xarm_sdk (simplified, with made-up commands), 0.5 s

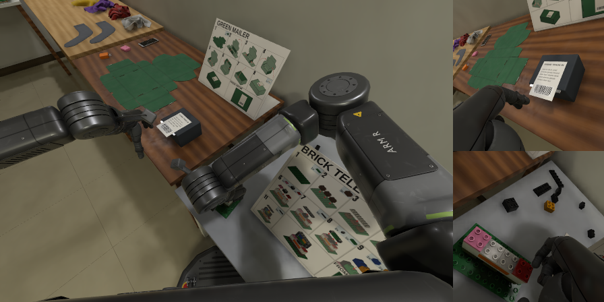R 296 -8 95, -12 12 -99, 72 -67 -17, 28, tips 16 17 107, 16 77 108, 6 43 74, -10 40 66, -21 39 60. L 459 221 201, 0 0 -100, -100 0 0, 96, tips 15 12 123, 24 -104 125, 6 -106 125, -10 -41 66, -22 -39 59. Base. Camera 87 -3 634, 58 -4 -81, -7 -100 0
right.set_servo_cartesian([295.9, -8.3, 94.6, -170.2, -0.1, 47.0])
right.set_gripper_position(245)
right.move_thumb(16.3, 17.2, 106.8)
right.move_index(16.0, 76.6, 107.6)
right.move_middle(6.5, 43.2, 74.0)
right.move_ring(-10.0, 40.5, 66.1)
right.move_little(-21.0, 39.3, 59.6)
left.set_servo_cartesian([459.2, 221.3, 200.7, -180.0, -0.1, -89.8])
left.set_gripper_position(850)
left.move_thumb(15.1, 12.3, 123.0)
left.move_index(23.7, -104.3, 124.8)
left.move_middle(6.2, -106.4, 125.2)
left.move_ring(-9.8, -40.6, 65.8)
left.move_little(-21.7, -39.4, 59.3)
base.move(0.0, 0.0, 0.0)

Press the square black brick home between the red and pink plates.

right.set_servo_cartesian([352.3, -81.3, 179.1, -173.7, -0.2, 54.9])
right.set_gripper_position(242)
right.move_thumb(16.7, 17.4, 106.3)
right.move_index(16.6, 76.1, 107.9)
right.move_middle(6.5, 43.0, 73.9)
right.move_ring(-10.1, 40.6, 65.5)
right.move_little(-21.5, 39.3, 59.0)
left.set_servo_cartesian([463.2, 182.0, 188.3, -180.0, 0.0, -102.2])
left.set_gripper_position(686)
left.move_thumb(15.1, -1.4, 124.1)
left.move_index(23.7, -91.2, 125.0)
left.move_middle(6.1, -92.0, 125.2)
left.move_ring(-9.8, -40.7, 65.7)
left.move_little(-21.5, -39.3, 59.0)
base.move(-0.1, 0.0, 0.0)
